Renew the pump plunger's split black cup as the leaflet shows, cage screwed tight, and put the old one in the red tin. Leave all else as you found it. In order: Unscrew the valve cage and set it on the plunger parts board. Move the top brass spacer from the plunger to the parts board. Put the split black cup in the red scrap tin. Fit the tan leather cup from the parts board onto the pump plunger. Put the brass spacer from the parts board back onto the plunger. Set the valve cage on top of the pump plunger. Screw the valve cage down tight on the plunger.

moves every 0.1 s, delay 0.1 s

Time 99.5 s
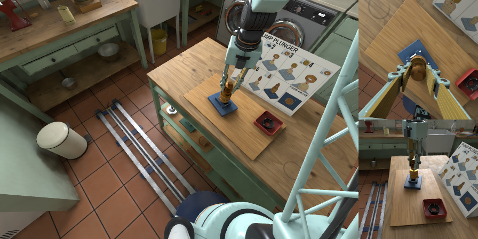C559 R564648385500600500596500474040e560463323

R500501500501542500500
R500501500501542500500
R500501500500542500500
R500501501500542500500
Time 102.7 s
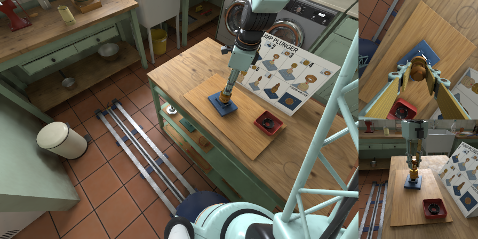C559 R564649385500600500543500590040e560464324

R500501500500542499500
R500501500501542500500
R500501500501542500500
R500501500501536500500
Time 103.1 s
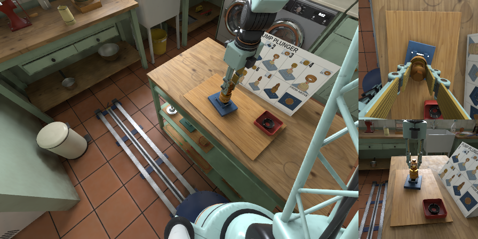C559 R564649385500600500588500548040e560464324

R500501500500521500500
hold
hold
R500502500500500500512
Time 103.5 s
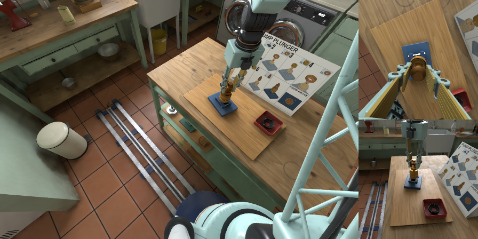C559 R564649385500600500599500516040e560464323

hold
hold
hold
R500499500500499500500
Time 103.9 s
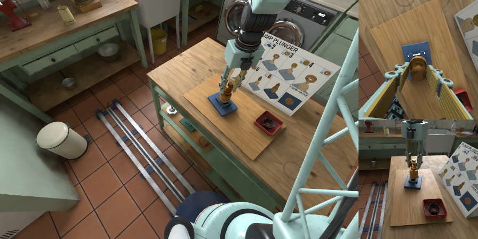C559 R564649385500600500599500516052e560464324

R500499501500487500500
R500500501500471500500
R500500500500461500500
R500500500500458499500
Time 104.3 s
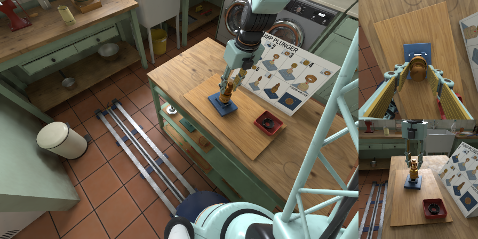C559 R564649385500600500594500535052e560464324

R500500500500458499500
R500500500499458500500
R500500500499458500500
R500500500500459500500
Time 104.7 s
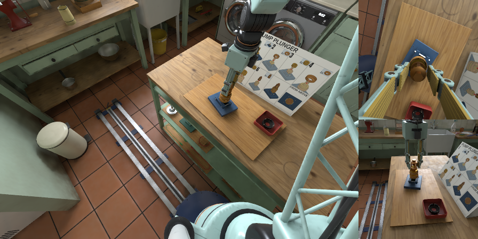C559 R564649385501600500556500583052e560464324

R500500500500459500500
R500500500500458500500
R500500500500458500500
R500500500500459500500
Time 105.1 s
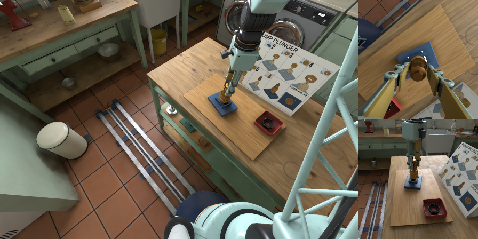C559 R564649385500600500498500600052e560464324

R500499500499459500500
R500500500499458500500
R500500500500458500500
R501500500500459500500
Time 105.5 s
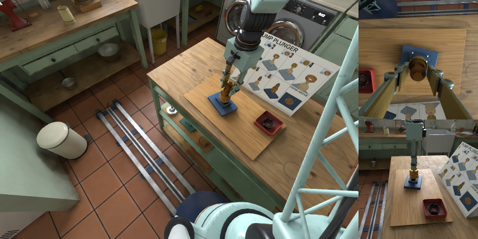C559 R564649385500600500440501580052e560464324

R500499500500459500500
R500500500500458500500
R500500500500458500500
R500500500500459500500
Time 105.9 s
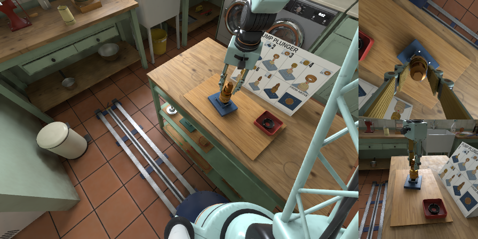C559 R564649385500600500405500531052e560464324

R500500500500459500500
R500500500500459500500
R500500500500459500500
R500500500499459500500
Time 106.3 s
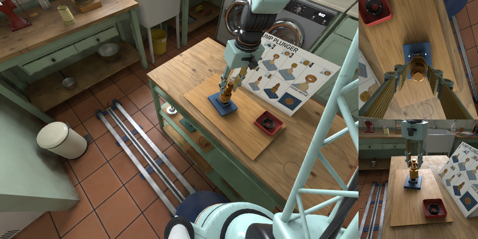C559 R564649385500600500405500470052e560464324

R500499500499458500500
R500500500500458500500
R500500499500458500500
R500500500500459500500
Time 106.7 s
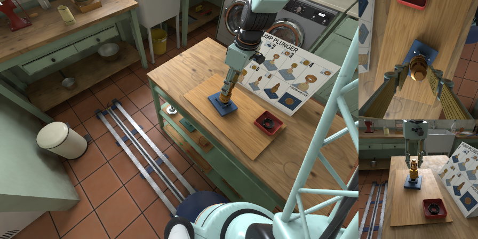C559 R564649385500600500440500420052e560464324

R500500500500459500500
R500500500500459500500
R500500500500458500500
R500499500500458500500
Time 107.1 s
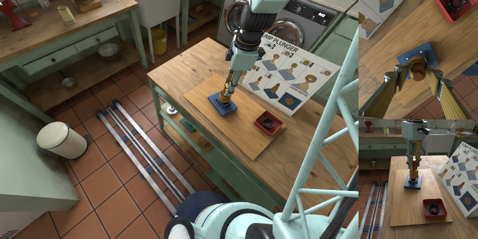C559 R564649385500600500496500400052e560464324

R500499500500465500500
R500500500500481500500
hold
hold
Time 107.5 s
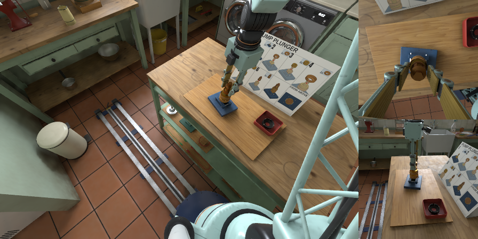C559 R564649385500600500543500410052e560464323

R500500500500501500476
hold
R500500500500500500500
hold
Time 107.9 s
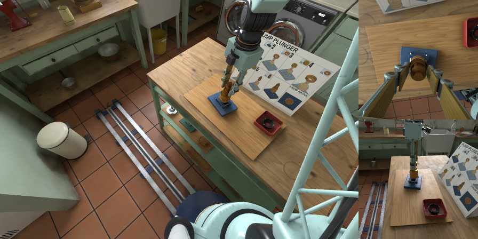C559 R564649385500600500543500410047e560464324

hold
hold
R500500500500506500500
R500500500500522500500
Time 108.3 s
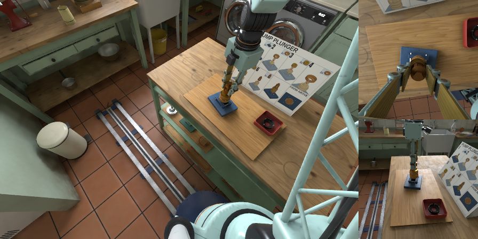C559 R564649385500600500543500410041e560464324

R500500500500536500500
R500500500500542500500
R500500500500542500500
R500500500501541500500
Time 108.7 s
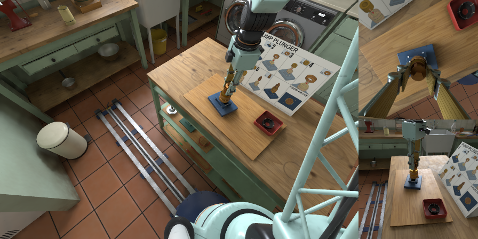C559 R564649385500600500500500400041e560464324

R500500500501541500500
R500500500500542500500
R500500500501542500500
R500500500501541499500
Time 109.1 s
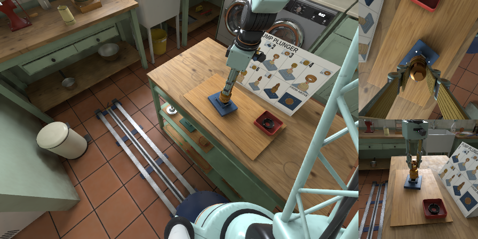C559 R564649385500600499442500418041e560464324

R500500500500541499500
R500500500500542499500
R500500500501542500500
R500500500501541500500
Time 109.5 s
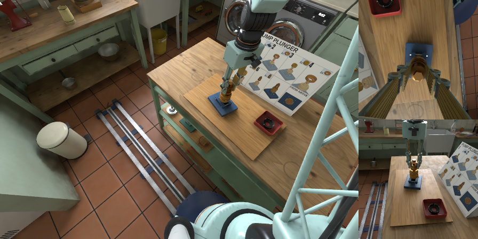C559 R564649385500600499406500467041e560464324

R500500500500541499500
R500500500499542499500
R500500500500542500500
R500500500501541499500
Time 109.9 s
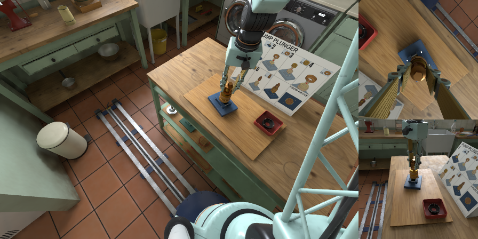C559 R564649385500600500404500528041e560464324

R500500500500541499500
R500500500500542500500
R500500500499542501500
R500500500500542500500
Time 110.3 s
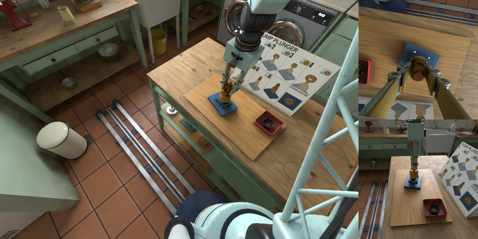C559 R564649385501600500437500578041e560464323

R500500500500542500500
R500500500500541500500
R500500500500541500500
R500500500500542500500
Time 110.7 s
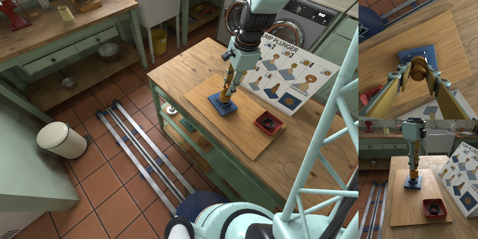C559 R564649385500600500494500600041e560464324

R500500500500542500500
R500500500501542500500
R500500500501542500500
R500500500501541500500
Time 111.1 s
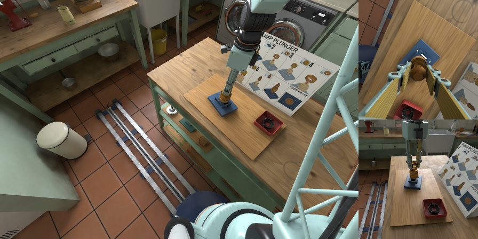C559 R564649385500600500553500585041e560464324

R500500500501541500500
R500500500500542500500
R500500500500540499500
R500500500500526499500
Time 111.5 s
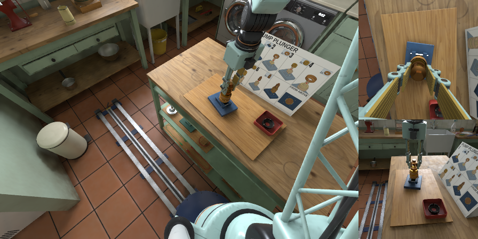C559 R564649385500600500592500539041e560464324

hold
hold
hold
R500500500500500500511
hold
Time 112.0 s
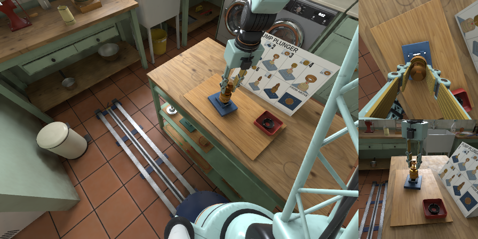C559 R564649385500600500599500516041e560464324

hold
hold
R500500500500492500500
R500500500500476500500
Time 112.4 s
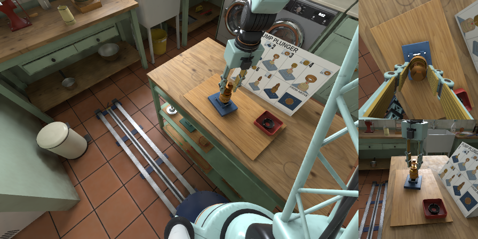C559 R564649385500600499599500516052e560464324

R500500500500464500500
R500500500500459500500
R500500500500458500500
R500500500500458500500
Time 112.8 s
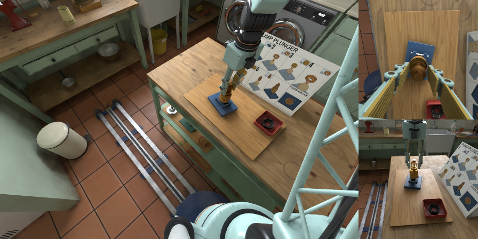C559 R564649385500600500581500558052e560464324

R500500500500459500500
R500500500500459500500
R500500500500458500500
R500500500500458500500
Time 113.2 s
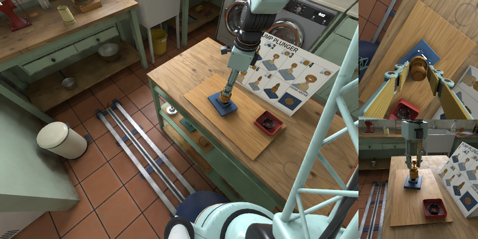C559 R564649385500600500533500594052e560464324

R500499500500459500500
R500499500500459500500
R500500500500458500500
R500501501499458500500
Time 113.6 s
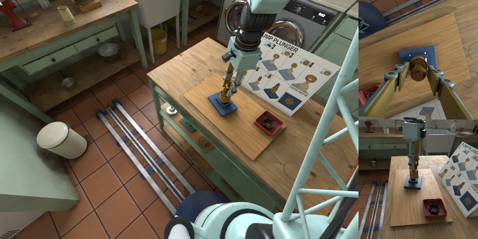C559 R564649385500600500472500596052e560464324

R500500500499459500500
R500500500500459500500
R501500499500459500500
R501500500500459500500
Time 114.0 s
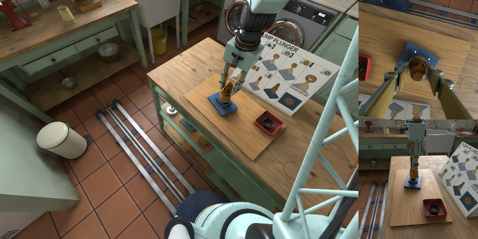C559 R564649385500600500422500562052e560464324

R500500501500458500500
R500500500500458500500
R500500500500459500500
R500500500500459500500
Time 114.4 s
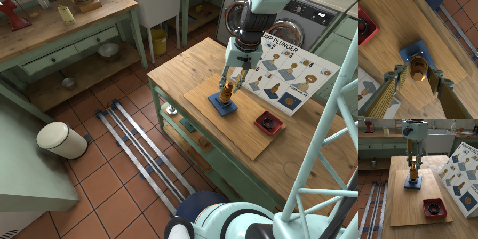C559 R564649385500600500401500513052e560464324

R500500500500458500500
R500500500500458500500
R500500500500459500500
R500500500500459500500
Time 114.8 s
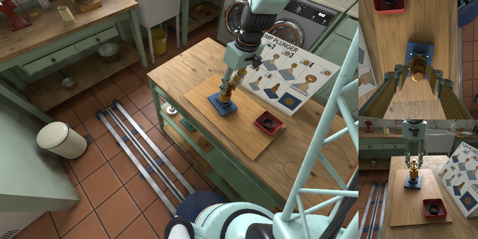C559 R564649385500600500416500446052e560464324

R500500500500459500500
R500500500500458500500
R500500500500458500500
R500500500500459499500
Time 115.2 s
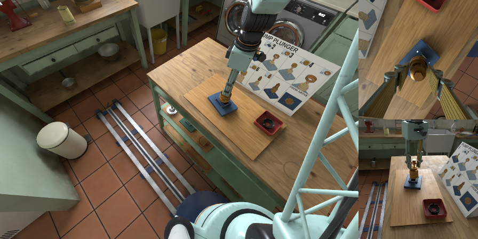C559 R564649385500600500462500407052e560464324

R500500500500459499500
R500499500500459500500
R500500500499461500500
R500500500499475500500
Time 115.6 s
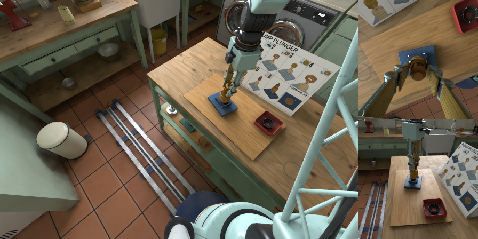C559 R564649385500600500522500402052e560464324

R500500500500491500500
R500500500
R500500500500501500476
hold
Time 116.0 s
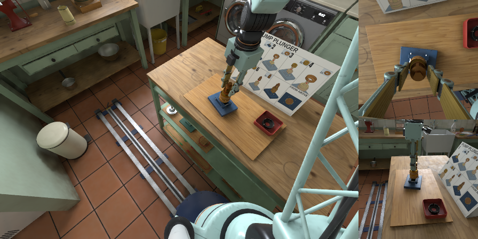C559 R564649385500600500544500410052e560464324

hold
hold
hold
hold
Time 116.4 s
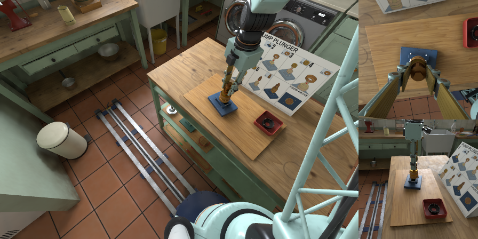C559 R564649385501600500543499410040e560464324

R500500500500503500500
R500500500500517500500
R500500500501533500500
R500500500501540500500
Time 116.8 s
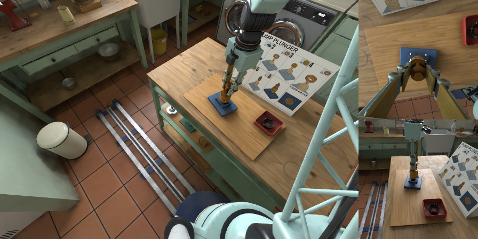C559 R564649385501600500534499406040e560464324

R500500500500541500500
R500500500500542500500
R500500500500542500500
R500500500500541500500
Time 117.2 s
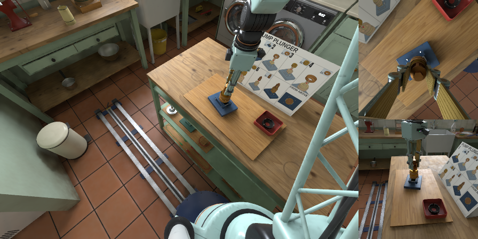C559 R564649385501600500474500403040e560464324

R500500500501542500500
R500500500501542500500
R500500500501542500500
R500500500501541500500
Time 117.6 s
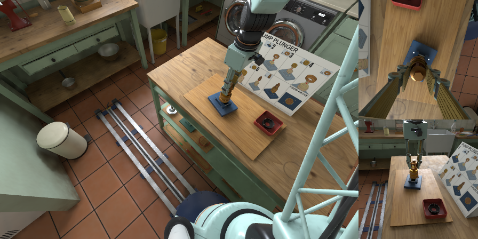C559 R564649385500600499423500436040e560464324

R500500501501541500500
R500500501500542500500
R500500501500542499500
R500500501500542499500
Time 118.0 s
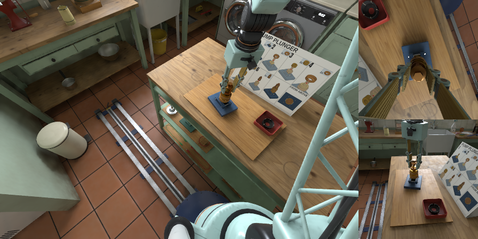C559 R564649385500600500400500492040e560464324

R500500500501542500500
R500500500501541499500
R500500500501541499500
R500500501500541500500
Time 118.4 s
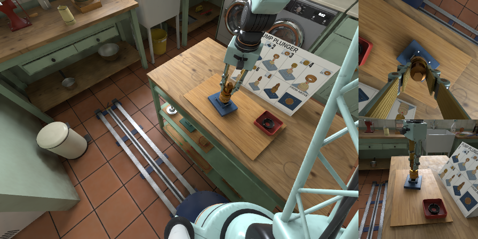C559 R564649385500600500414500552040e560464324

R500500501500542500500
R501500501500542500500
R501500500500542500500
R501500500500541500500
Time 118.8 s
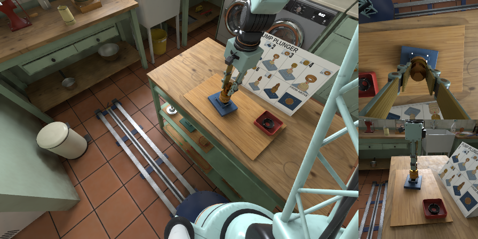C559 R564649385500600500460500592040e560464324

R500500500500541500500
R500500500500542500500
R500500500500542500500
R501500500501542500500
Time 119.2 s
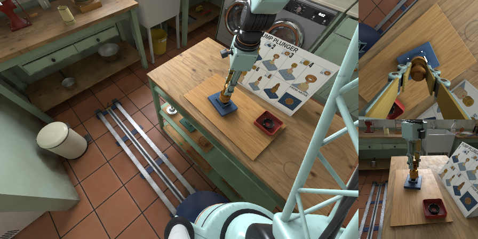C559 R564650385500600500520500598040e560464324

R501500500501542500500
R500500500500541500500
R500500500500541499500
R500500500500542499500
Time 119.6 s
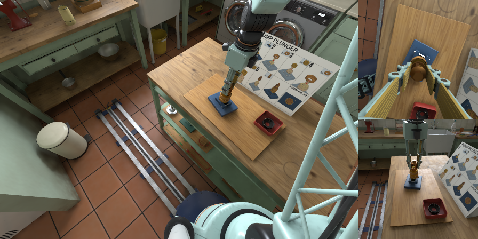C559 R564650385500600500573500568040e560464324

R500500500500542499500
R500500499501531500500
R500500499501514500500
hold
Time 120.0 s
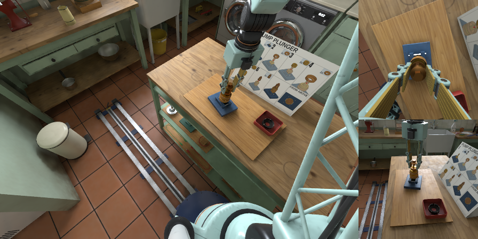C559 R564650385500600500598500519040e560464324

R500500500
R500500500499500499512
hold
hold
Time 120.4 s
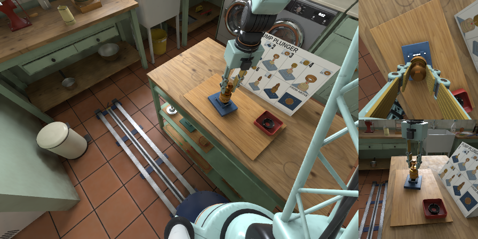C559 R564650385500600500599500516040e560464324

hold
R500500500500499500500
R500500500500489500500
R500500500500473500500
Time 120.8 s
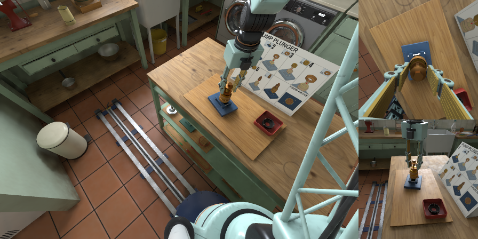C559 R564650385500600500599500516052e560464324

R500500500500461500500
R500500500500458500500
R500500500500458500500
R500500500500458500500
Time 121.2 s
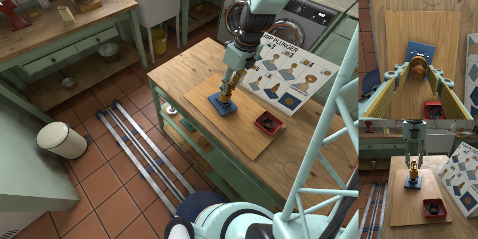C559 R564650385501600500584500554052e560464324

R500500500500458500500
R500500500500459500500
R500500500499459500500
R500500500499459500500
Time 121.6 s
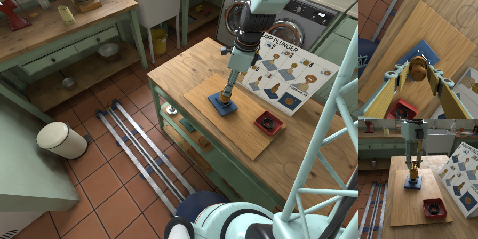C559 R564650385501600500530500596052e560464324

R500500500500458500500
R500500500500458500500
R500500500500459500500
R500500500500459500500
